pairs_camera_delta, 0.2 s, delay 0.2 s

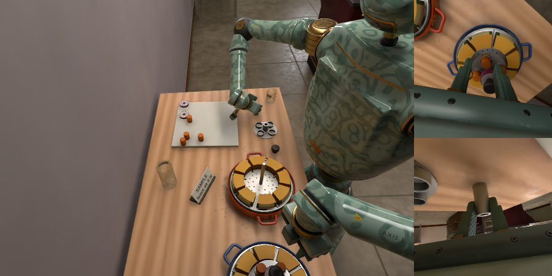R 238 -144 1215, 53 9 84, -71 -50 50, 23. L 216 257 610, 7 66 75, 32 69 -64, 36. Base. Camera 867, -7 -66 -75

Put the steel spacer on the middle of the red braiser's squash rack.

R: position x=-3 y=-13 z=-29 rotation rx=-0.3 ry=+0.4 rz=+1.1 grip=-10 | L: position x=+0 y=+0 z=+0 | base forward=+0 left=+0 turn_left=+0.0
